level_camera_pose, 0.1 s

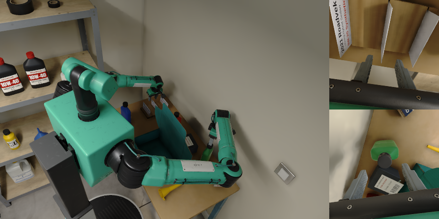R 384 1152 879, 0 100 1, -49 1 -87, 68. L 11 1304 1362, -13 97 19, -86 -2 -52, 44. Base. Camera 1406, 6 72 69, 100 -8 0
R596788470500600501451501413068 L503826590487597519414498448044 B500500500

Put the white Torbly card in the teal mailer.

L504834592487597520414499449044
